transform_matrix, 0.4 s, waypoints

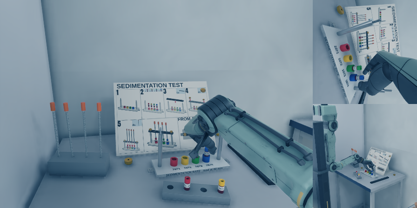R 553 -120 69, 15 -60 -78, 99 12 10, 15, tips 20 32 148, 21 79 150, 8 53 79, -14 51 71. Base. Camera 57 292 394, 88 -39 -27, -40 -92 2
matrix: -0.032 0.989 0.147 0.553 0.789 0.115 -0.603 -0.120 -0.613 0.097 -0.784 0.069; gripper: 0.015; thumb: 0.020 0.032 0.148; index: 0.021 0.079 0.150; middle: 0.008 0.053 0.079; ring: -0.014 0.051 0.071
base: 0.000 0.000 0.000

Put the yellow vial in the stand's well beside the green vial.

matrix: 0.101 0.994 0.042 0.506 0.777 -0.052 -0.627 -0.098 -0.621 0.096 -0.778 0.095; gripper: 0.018; thumb: 0.019 0.030 0.148; index: 0.020 0.082 0.150; middle: 0.008 0.052 0.087; ring: -0.013 0.048 0.080
